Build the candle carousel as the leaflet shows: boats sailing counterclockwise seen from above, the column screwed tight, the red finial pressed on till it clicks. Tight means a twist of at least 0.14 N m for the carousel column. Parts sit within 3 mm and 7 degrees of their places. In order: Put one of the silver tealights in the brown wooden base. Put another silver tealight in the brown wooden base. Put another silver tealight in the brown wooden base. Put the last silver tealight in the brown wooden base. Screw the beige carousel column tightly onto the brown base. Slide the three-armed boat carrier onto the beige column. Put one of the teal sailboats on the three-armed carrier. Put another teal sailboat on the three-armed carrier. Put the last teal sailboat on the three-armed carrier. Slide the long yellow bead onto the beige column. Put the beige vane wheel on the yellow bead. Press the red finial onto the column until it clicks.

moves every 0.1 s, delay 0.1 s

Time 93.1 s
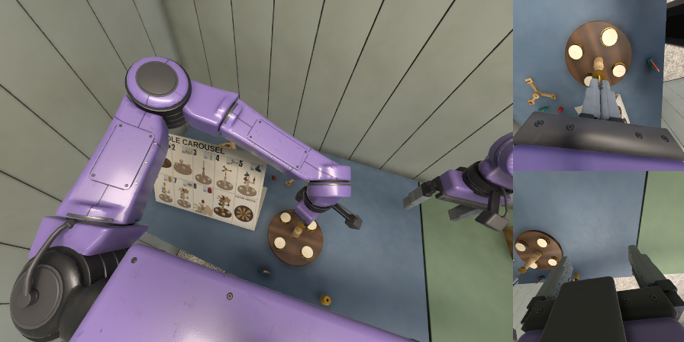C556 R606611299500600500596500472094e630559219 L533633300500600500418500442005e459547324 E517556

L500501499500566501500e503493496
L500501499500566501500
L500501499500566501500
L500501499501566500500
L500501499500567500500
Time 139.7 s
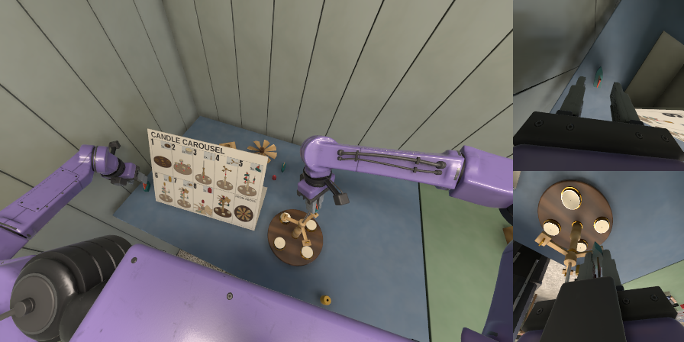C556 R542636310515597479580500560015e601557279 L381660349499597525600500504042e371591253 E517556

R504501496
R504501496
R504502496
R503503496
R502504496
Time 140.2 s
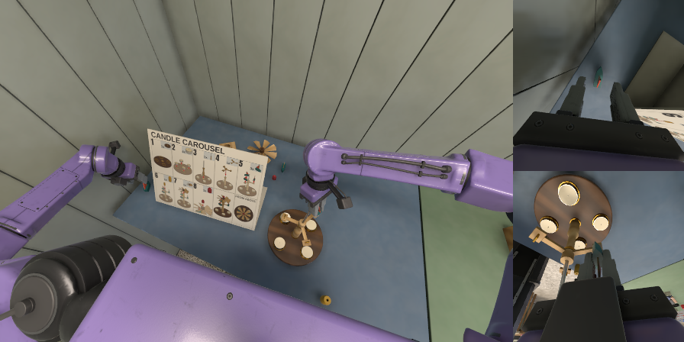C556 R544637309515597479580500560015e603557278 L381660349499597525600500504042e371591253 E517556

R501505498
R501506499
R500506500
R500506500
R500506500
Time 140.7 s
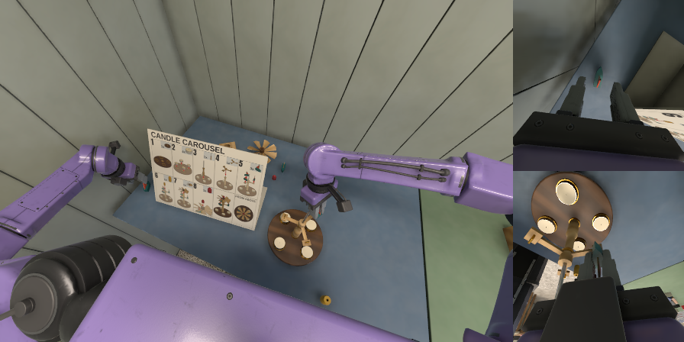C556 R544639308515597479580500560015e604558278 L381660349499597525600500504042e371591253 E517556

R500505500
hold
hold
hold
R500500500500500500512
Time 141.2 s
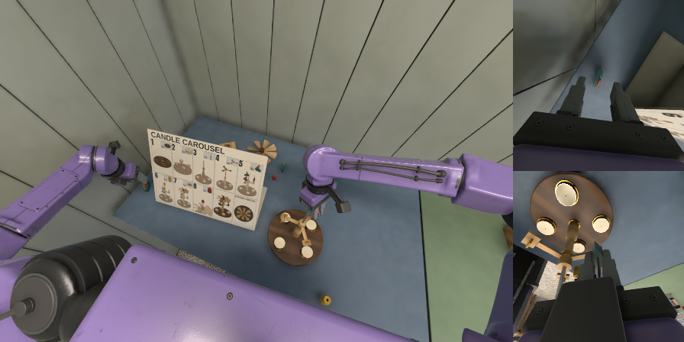C556 R544641308515597479580500560015e603559278 L381660349499597525600500504042e371591253 E517556

hold
hold
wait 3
R500489500
R500476501500499500500e503488495
R499459505500495500500e500480495
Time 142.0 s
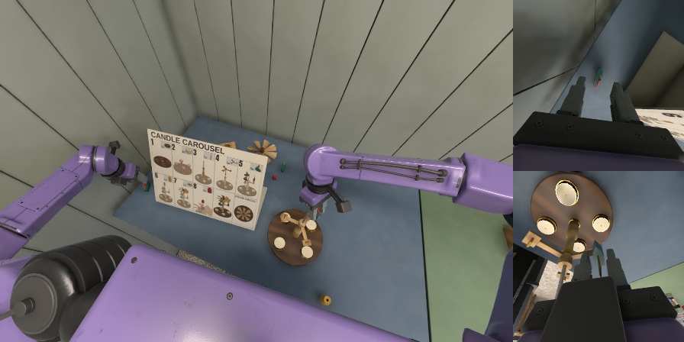C556 R544639308515597479580500560027e603559278 L381660349499597525600500504042e371591253 E517556

R498451511500489500504e495477497
R496457522500479500500e489482503
R494472530500471500500e485495510
R493490536500466500500e482508516
R493503537500466499503e483517517
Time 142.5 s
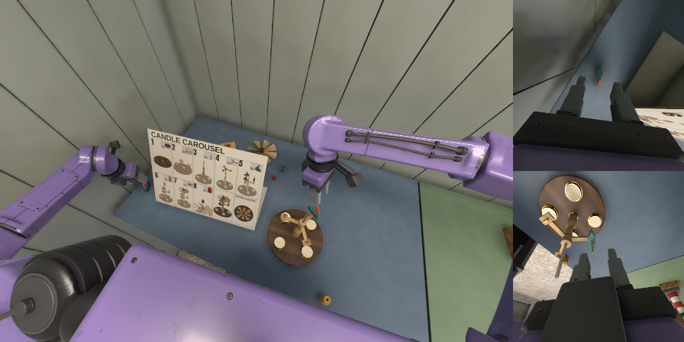C556 R543622316520597484561500579031e601552278 L381660349499597526600500504042e371591254 E517556

R495511534500469499500e485523516
R495515530500471500500e488524513
R494518531501470500500e488526512
R493521535501467500504e486528512
R492522539501465500500e486533511
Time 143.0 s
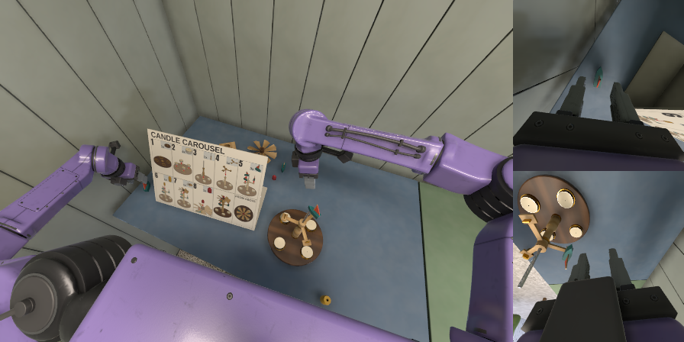C556 R540627331525597495517501598039e594560285 L381659349499597526600500504042e371591253 E517556

R491523540501463500500e486534510
R491523540501463500500e486534507
R491524540501463500500e486533505
R491523540501463500500e485530504
R490523539501463500500e484528503
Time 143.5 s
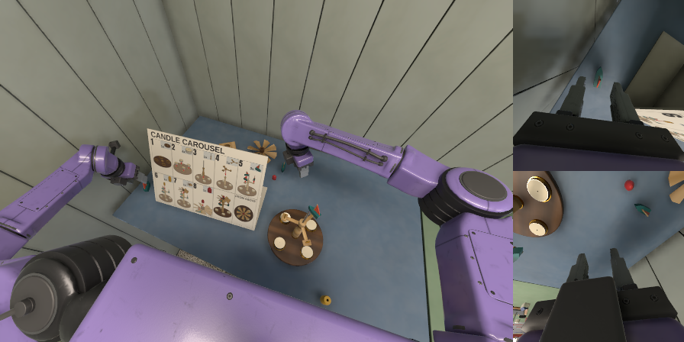C556 R536637348524597508463501593038e587574289 L381659349499597526600500504042e371591253 E517556

R490523539502463500500e483526503
R490523539502463501500e482524503
R489523539502462501500e480521503
R489523539501462501500
R489524539502463500500
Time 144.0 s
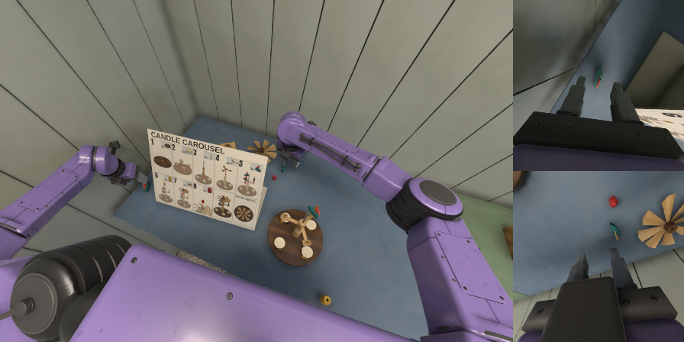C556 R531647365515597520419501559038e578585291 L381660349499597525600500504042e371591253 E517556

R490525536502465500500
R493526527502474500500
R496525516501485501500
R498518507501493500500
R499509503
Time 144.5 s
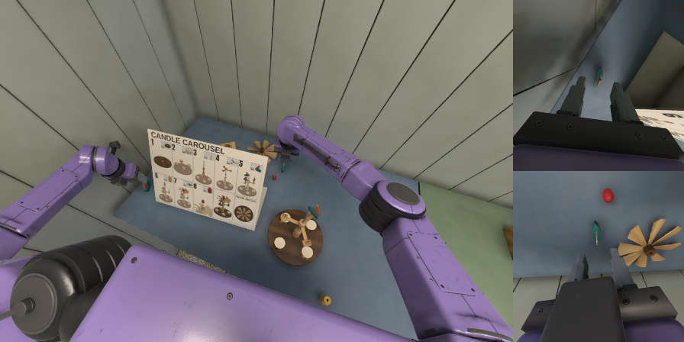C556 R528658377506597524403500522038e567590292 L381660349499597525600500504042e371591253 E517556

hold
R500501500
hold
R500502500501501501500
R501510500501503501500e497507499
R501520501500504500500e489511497
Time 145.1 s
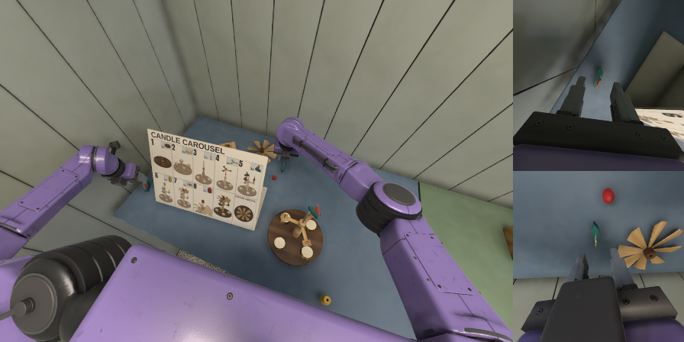C556 R528659377506597525402500521038e565591292 L381660349499597525600500504042e371591253 E517556

R501528501500504500500
R500532501
R500530500
R500527499
R500517500
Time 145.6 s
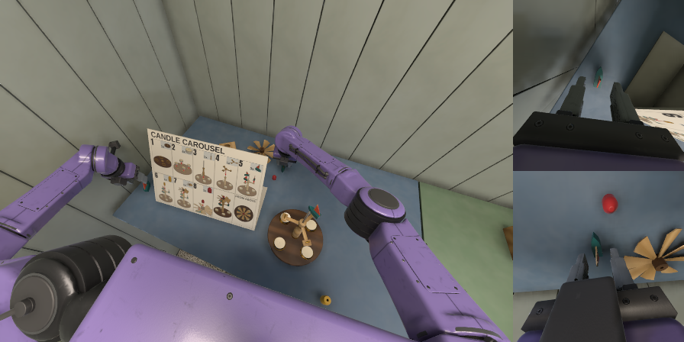C556 R528670378506597525403500526038e559595291 L381659349499597526600500504042e371590253 E517556

hold
hold
R500500500500500500471
hold
hold
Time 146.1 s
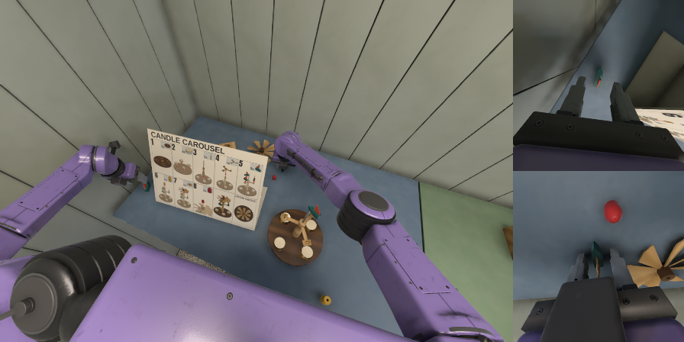C556 R528675378506597525403500525038e556597290 L381659349499597525600500504042e371590253 E517556

hold
hold
hold
R500488500
R501475498
R503459491500501500500e539489502
